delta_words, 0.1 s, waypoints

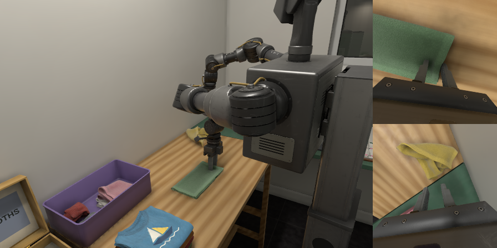R 112 476 1429, -8 99 11, -59 -14 79, 31. L 103 646 1043, -5 100 -8, 56 9 83, 32. Base. Camera 662, -2 37 93, 100 4 0

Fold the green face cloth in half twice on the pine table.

R right 0 L left 4 down 2 near 6 tipaway 0 close 6 B500500500
